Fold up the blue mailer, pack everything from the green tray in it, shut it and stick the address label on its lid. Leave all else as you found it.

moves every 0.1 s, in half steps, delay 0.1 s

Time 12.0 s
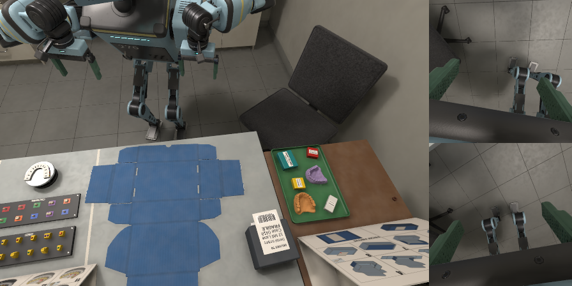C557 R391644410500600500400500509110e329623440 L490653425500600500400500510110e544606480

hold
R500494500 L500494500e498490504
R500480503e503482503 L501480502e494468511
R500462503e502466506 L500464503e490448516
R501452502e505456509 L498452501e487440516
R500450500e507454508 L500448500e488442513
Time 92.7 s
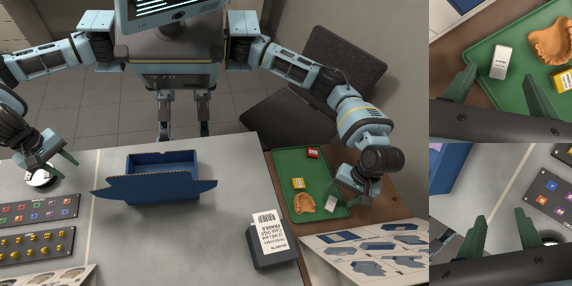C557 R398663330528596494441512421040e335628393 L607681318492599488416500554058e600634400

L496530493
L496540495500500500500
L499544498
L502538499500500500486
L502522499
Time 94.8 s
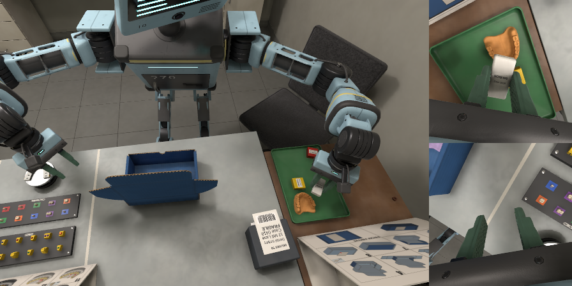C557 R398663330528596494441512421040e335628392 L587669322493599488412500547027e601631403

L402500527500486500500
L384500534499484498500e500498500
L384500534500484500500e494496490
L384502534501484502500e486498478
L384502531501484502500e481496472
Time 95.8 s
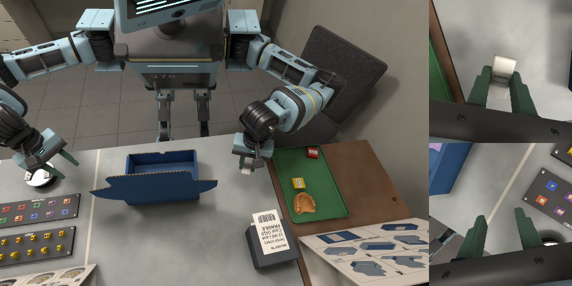C557 R398663330528596494441512421040e335627393 L529669338498599486402501521027e593631391

L392500525501480502500e436484441
L385498520500478500500
L377498514500472500500
L377500508500468500500
L386500503498470501500
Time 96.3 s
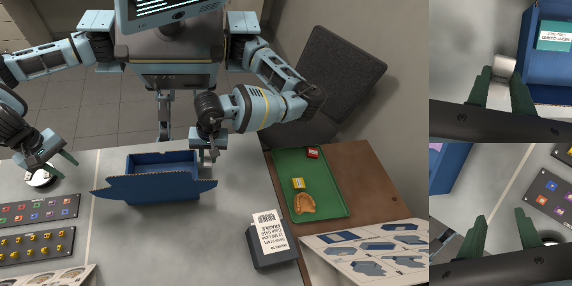C557 R398663330528596494441512421040e335628393 L497669344501599486400501499027e572629375

L412508496498480501500
L443520489e446504480
L472548489e477520491
L493574495e499536498
L500586500e507544502
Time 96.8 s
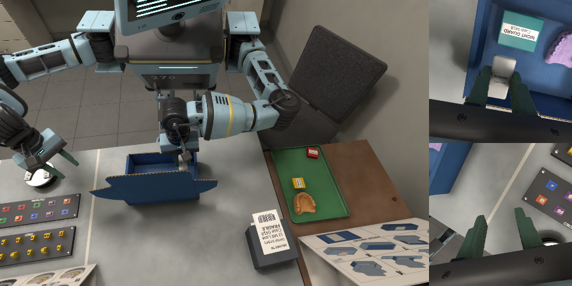C557 R398663330528596494441512421040e335628392 L480676342503599486401501487027e553630366

L500584500e508544503
L500562500
L502536499
L502516499
hold
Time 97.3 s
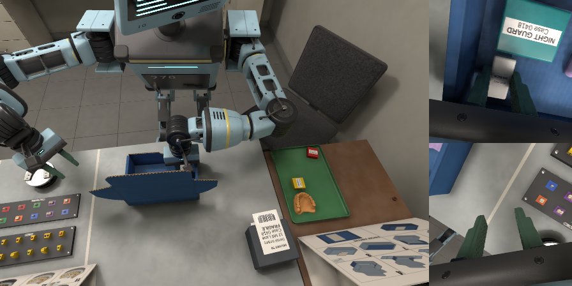C557 R398663330528596494441512421040e335628393 L480693342502599486401500487027e554639367

hold
L500502500500500500514
L500502500500500500508
hold
L500502500
L500478500
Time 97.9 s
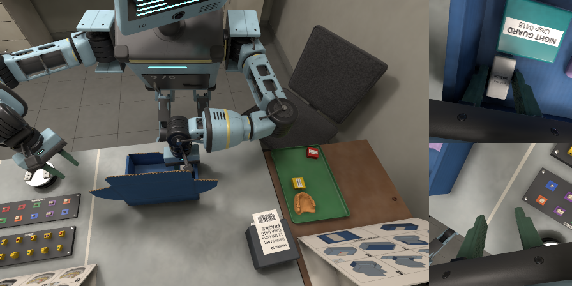C557 R398663330528596494441512421040e335628393 L480693342502599486401500487035e554640367

L500432500
L500396500
L498388501e493438498
L528416502502502499500e523450509
L580460505502508499500
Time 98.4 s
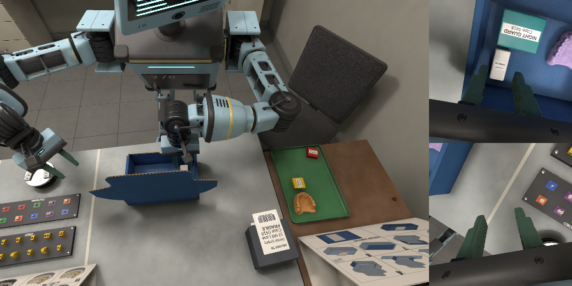C557 R398663330528596494441512421040e335628393 L480674342502599486401500487035e554630366

L619492506500512500505
L630502510500514500500
L628500514500512500504
L625500519502510499500e606504580
L624500525502510499509e597504588
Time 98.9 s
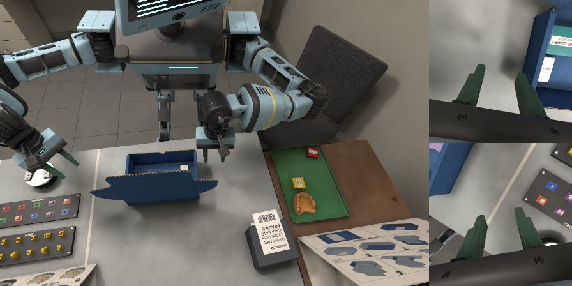C557 R398663330528596494441512421040e335628392 L509669344500599485400500497043e580630379

L624500528502508499500e587502594
L624502530502508499509
L624500533500508500500
L624502533500508500509
L622500532502508499500
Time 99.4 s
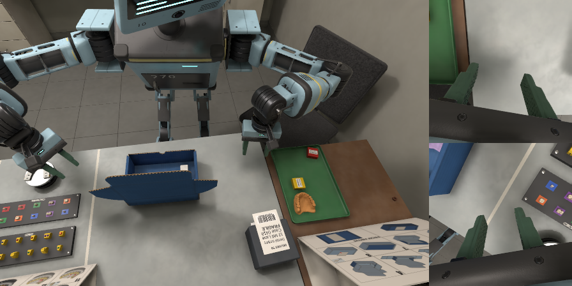C557 R398663330528596494441512421040e335628393 L543669352499599485400500505061e603631406

L622502532502508499508
L622504532502506499500
L619514534500506500500
L616526537500508500500
L613536540502508499500e505500588
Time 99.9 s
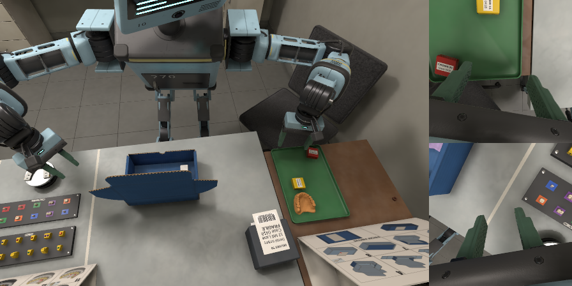C557 R398663330528596494441512421040e335628393 L577670361498599486401500512078e613631436

L612542541502508499500e501500578
L586536532500506500505e499500557
L541516517e501502528
hold
L499500498500500497497
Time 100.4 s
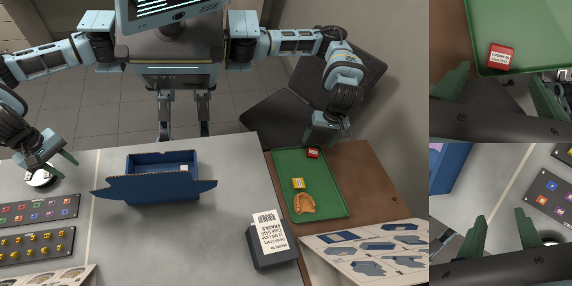C557 R398663330528596494441512421040e335628393 L601679370497599486402500518083e613631453

hold
hold
hold
hold
L498508491500500500487
L497516481498500501474
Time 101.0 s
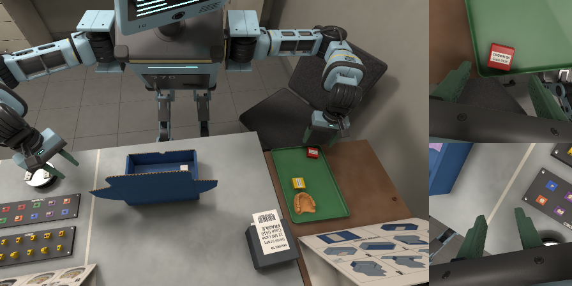C557 R398663330528596494441512421040e335628393 L601679370498599486402501518080e613632453

L497522479
L499524480501500502495
L500532484
L499540490
L499542496
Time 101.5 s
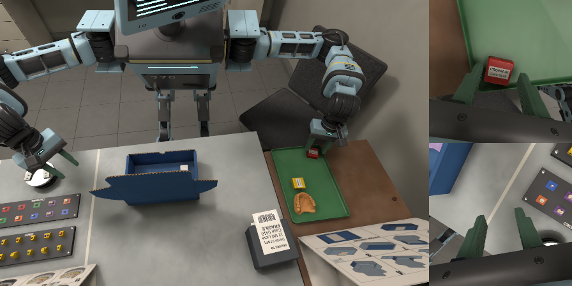C557 R398663330528596494441512421040e335628393 L600685365497599486402500518049e613632449

L499536498499500498494
L500520500
L500504500500500500473
hold
hold
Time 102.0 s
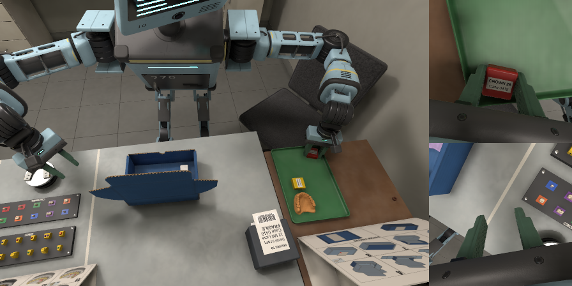C557 R398663330528596494441512421040e335628392 L600692364498599486402500518039e613633448

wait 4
L501500502
hold
L501500502
hold
hold
hold
L500460500
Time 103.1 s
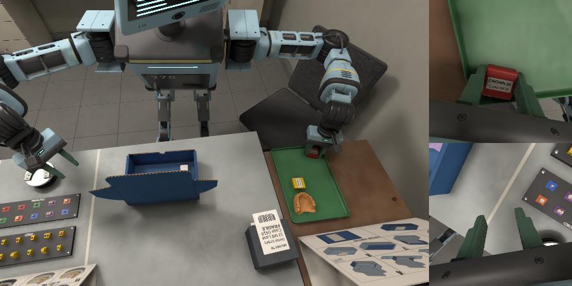C557 R398663330528596494441512421040e335628393 L601692365498599486402500518039e613633448

L494422500
L465416493500498500500
L433432484500496500500
L419440480500494500500
L423444482500494500500
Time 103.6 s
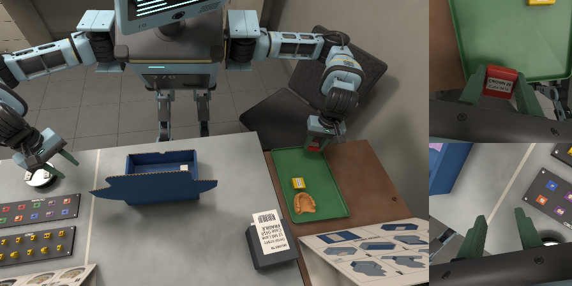C557 R398663330528596494441512421040e335628393 L593676363498599486401500517039e613632445

L454464489
L485490497
hold
hold
L449500486500496500500
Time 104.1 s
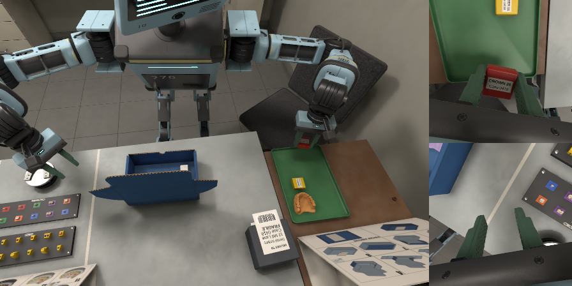C557 R398663330528596494441512421040e335628392 L583668361498599486401500514039e613632437

L396500474500494500500e489498423
L372500468502492499500e479496399
L375498471500492500500e471494399
L376498472498492501500
L376500472498492501500
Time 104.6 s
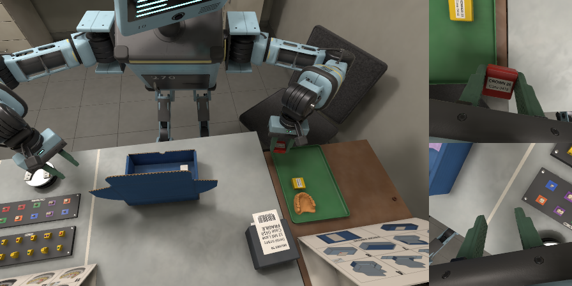C557 R398663330528596494441512421040e335628392 L558668355499599486400501508039e608631418

L375502471500492500500
L373500469500492500500e430492394
L374500474498492501500e421490402
L375498478498492501500e412488410
L375498481500492500500
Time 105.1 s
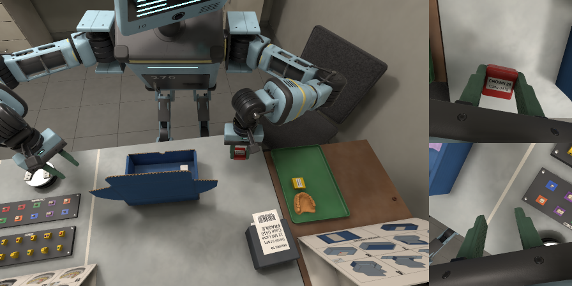C557 R398663330528596494441512421040e335628392 L523668347500599486400501500039e590630389

L373498485498490501500
L373500493498490501500
L374500498500490503500e391486446
L372500499501490502500
L378500499498490501500
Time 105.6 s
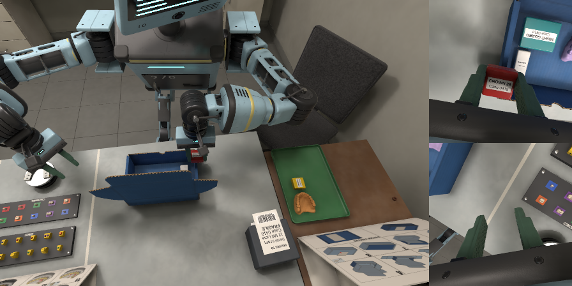C557 R398663330528596494441512421040e335628393 L489668344502599486400500491039e561627369

L405508494
L440518488
L474546491
L493574495
L502588499e504544499
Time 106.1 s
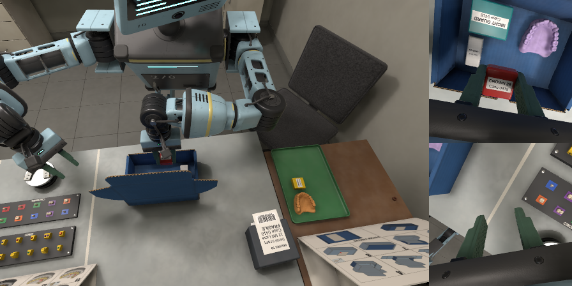C557 R398663330528596494441512421040e335628393 L467673343502599486401500486039e541629364

L500584500e503538500
L500562500
L500536500
L501516502
L500504500
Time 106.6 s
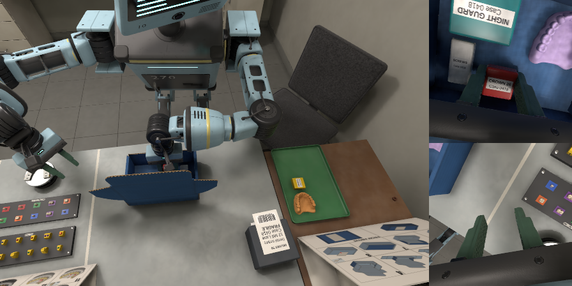C557 R398663330528596494441512421040e335628392 L467692342502599486401500487039e541638364

hold
L500500500
L500500500500500500514
L500500500500500500508
hold
hold
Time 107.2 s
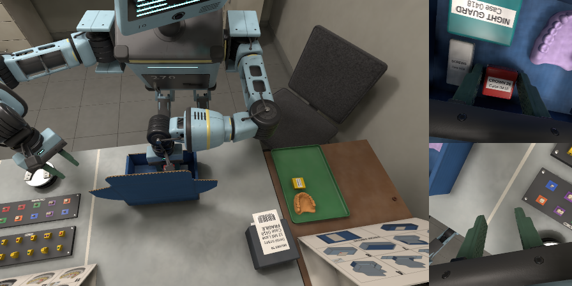C557 R398663330528596494441512421040e335628392 L467692342502599486401500487047e542638364

L500492500
L500454500
L500412500
L501392502
L511396501e505440503
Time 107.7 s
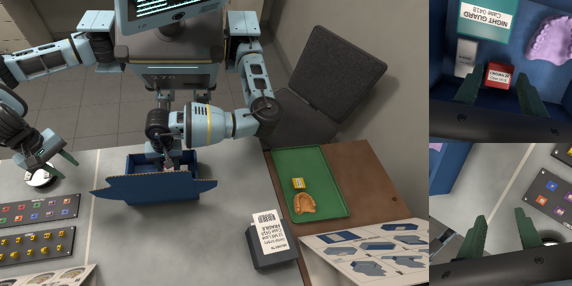C557 R398663330528596494441512421040e335628392 L467683342501599486401500487047e541634364

L557436501
L608480502
L636502504502502499500
L639502505502502499506e623508547
L635500503e615506557
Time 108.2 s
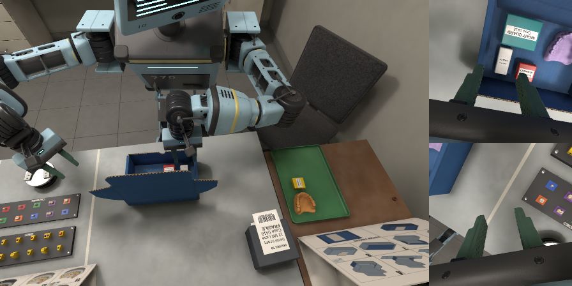C557 R398663330528596494441512421040e335628393 L486668343502599486401500487047e559627368

L632500500500502500503e610508566
L632502494e598510571
L634502490502502499509e589508576
L633500486502502499500e575506575
L633500483502502499509e564504574
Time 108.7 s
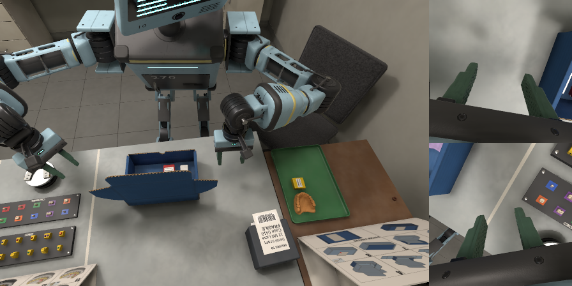C557 R398663330528596494441512421040e335628393 L523668342501599486401500489065e588630387

L633502483
L632502484500502500506
L630512486
L626524489
L621542496
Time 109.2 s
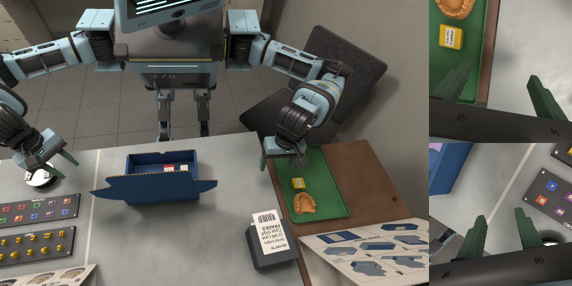C557 R398663330528596494441512421040e335627393 L559669338500599486400499491080e603632406

L612552501500502500500
L569536504
L523512502
hold
hold
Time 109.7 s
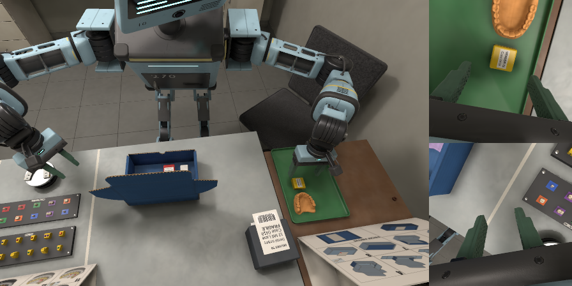C557 R398663330528596494441512421040e335627393 L582679338500599486400499492080e608635417

hold
hold
L499514490499500498487
L498530483499498498479
L498542483
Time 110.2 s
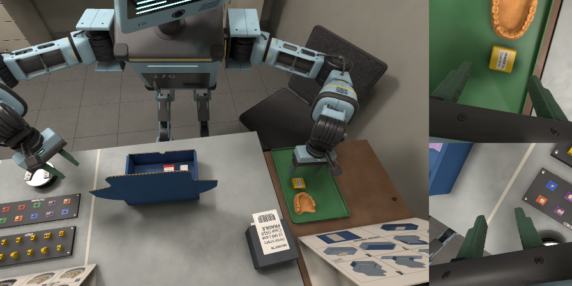C557 R398663330528596494441512421040e335627393 L582679337501599485400500492073e608635416

L498546486
L499548493
L502544499500500500486
L500526500
L499506498500500500472
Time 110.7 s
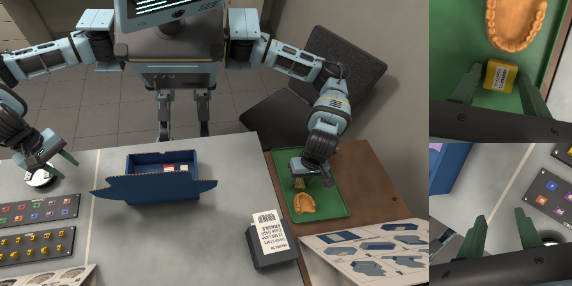C557 R398663330528596494441512421040e335627393 L582692334502599486400500491045e607639414

hold
hold
hold
L500492500
L500460500
L496426501
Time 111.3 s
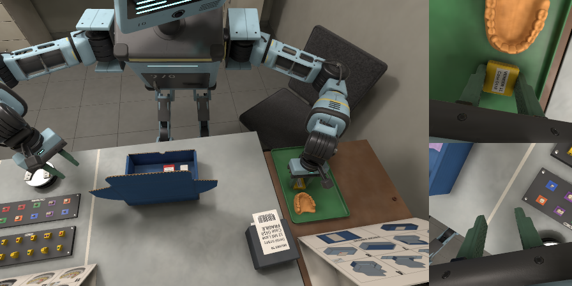C557 R398663330528596494441512421040e335627393 L581692334502599486400500491039e607639414

L473420505
L447432509e492476478
L437440509
L441444508
L463466506
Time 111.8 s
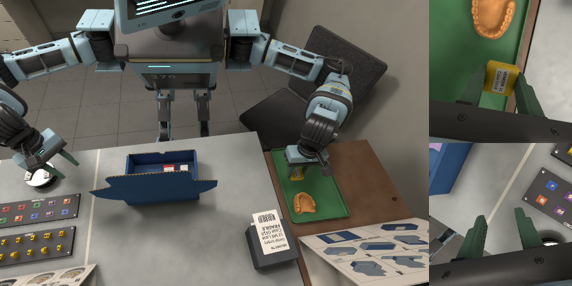C557 R398663330528596494441512421040e335628393 L572673335502599485400500491039e605633410

L489488502500498500500
hold
hold
L446500507
L394502515
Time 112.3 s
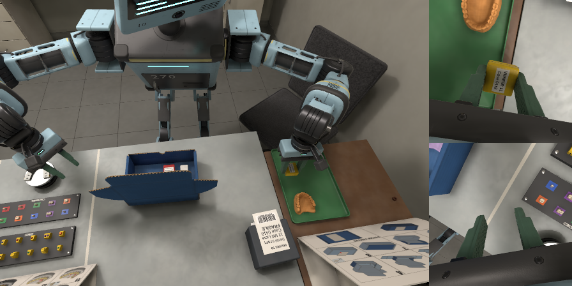C557 R398663330528596494441512421040e335628393 L567668336502599486400500490039e604632408

L372502517
L374500516501498502500e455496436
L374500516501498502500e451492434
L375500518e439494429
L376502515500500500500e429498427
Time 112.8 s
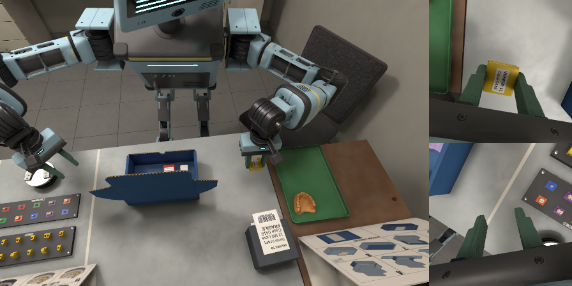C557 R398663330528596494441512421040e335627393 L535668340502599486401500489039e594632393

L374498511500498500500e423492429
L376500509
L375500505
L374500501498500501500e399476444
L374500498e400464454
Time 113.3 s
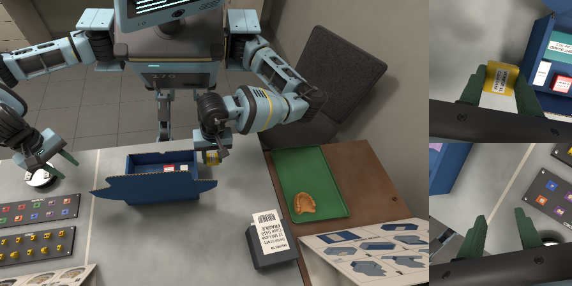C557 R398663330528596494441512421040e335627393 L501669343502599487401501488039e571631374

L374498498e392476461
L374500498498498501500e385492467
L374500495e383492477
L380500492e386490487
L407506490
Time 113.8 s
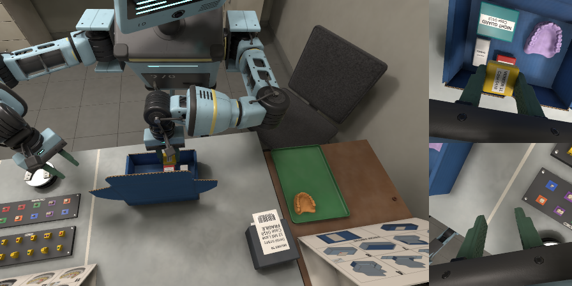C557 R398663330528596494441512421040e335627393 L466669343503599486401501487039e540625364

L440520488
L472548489
L493574495
L502586499
L502584499
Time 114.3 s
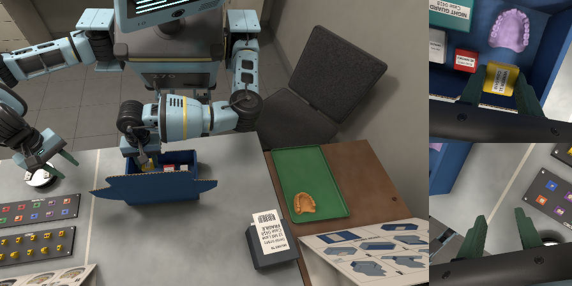C557 R398663330528596494441512421040e335627393 L452679341502599486401500487039e526630363

L502562499e503528500
L500538500
L500516500
hold
hold
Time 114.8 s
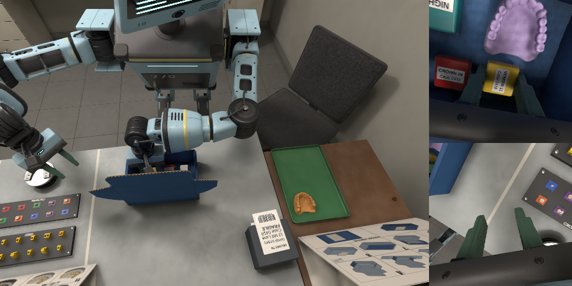C557 R398663330528596494441512421040e335627393 L452693341502599486401500487039e526637363

L500502500502500499515
L500502500500500500508
L500502500500500500500
hold
L502494499
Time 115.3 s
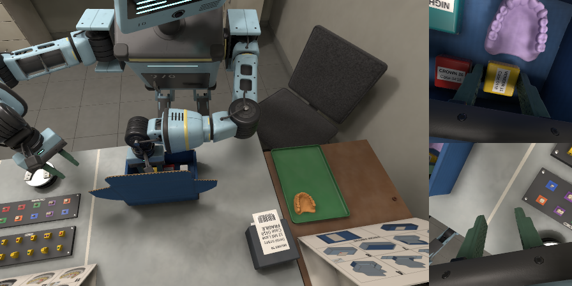C557 R398663330528596494441512421040e335627393 L452693341502599486401500487047e526637363

L502454499
L500410500
L498392501e498438501
L507398502
L554436504
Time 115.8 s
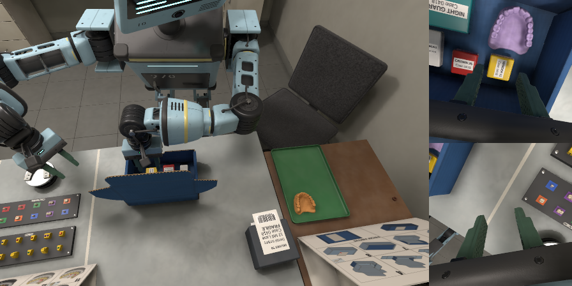C557 R398663330528596494441512421040e335627393 L452677340502599486401500487047e526629363

L603480506
L626500505500498500500
L627502507e622504522
L626500508e620500532
L626500508502498499505
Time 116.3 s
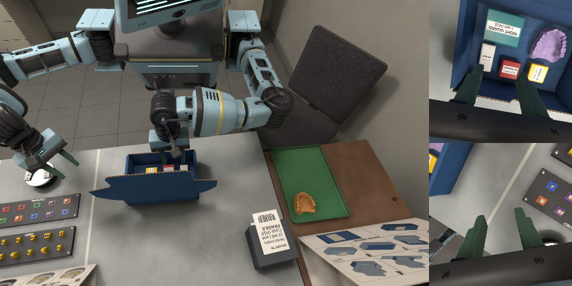C557 R398663330528596494441512421040e335627393 L477669342502599485401500486047e550626366

L627502504
L626502499502500499506
L623500489
L621500481502498499514e582500561
L619500469
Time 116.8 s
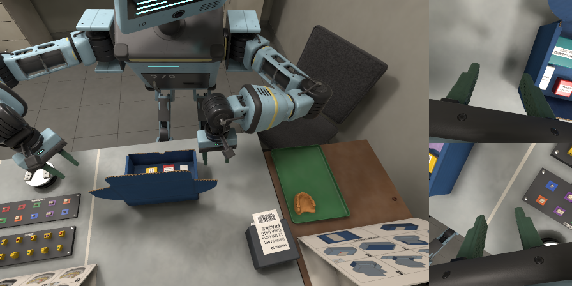C557 R398663330528596494441512421040e335627393 L511669342502599486401500486058e579629379

L618500462500498500515
L618500459500498500500
L618500456500498500514
L617500458
L615504459500498500508e523500530
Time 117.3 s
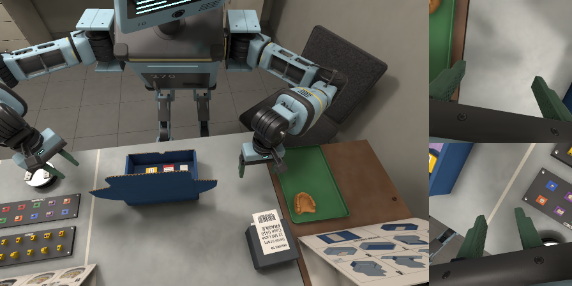C557 R398663330528596494441512421040e335627393 L543669332502599486401500484099e594630393

L612514462e518498524
L613524466499498498500e515504521
L610540471e513516518
L601550476499498498500e510514515
L562536486e506510510
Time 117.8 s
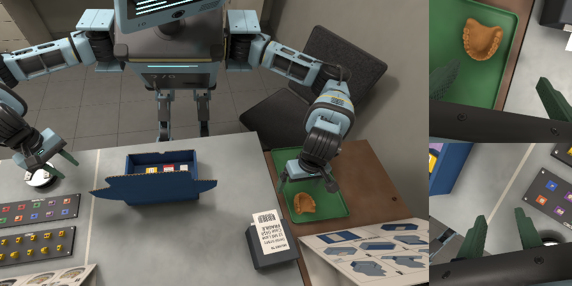C557 R398663330528596494441512421040e335627393 L574674322502599486402500483107e600632401

L520512496
hold
hold
hold
hold
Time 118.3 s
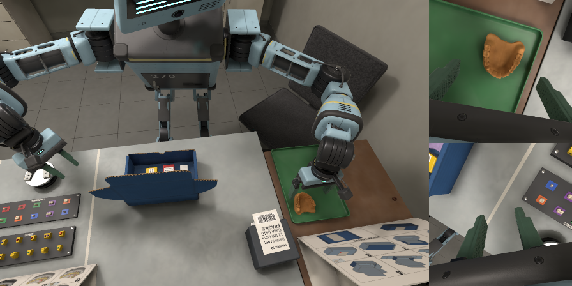C557 R398663330528596494441512421040e335627393 L582678320503599486402500482107e600633402

hold
L499500498
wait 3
L500510494500502500486
L501520489500504500474
L501524486
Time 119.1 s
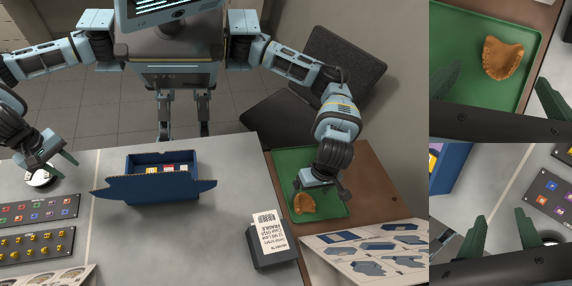C557 R398663330528596494441512421040e335627393 L582680319503599486401500483096e600633401

L502524487500504500487
L502530490
L500540494
L500542497
L500538500500500500495
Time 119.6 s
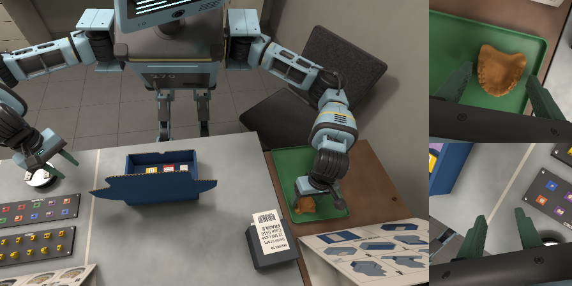C557 R398663330528596494441512421040e335627393 L583689317502599486401500485076e599636399

L500522500
L500506500500500500472
L500498500
hold
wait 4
L501498502
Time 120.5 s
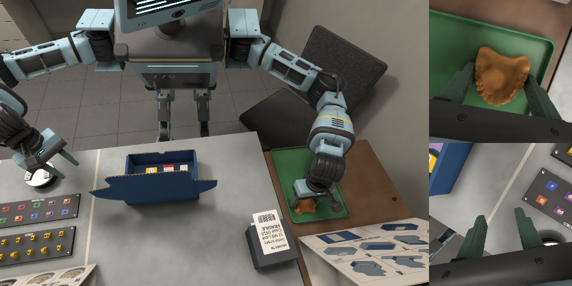C557 R398663330528596494441512421040e335627393 L583692317502599486401500485068e599638399

hold
hold
hold
L500460500
L496422501
L471414509e501464502
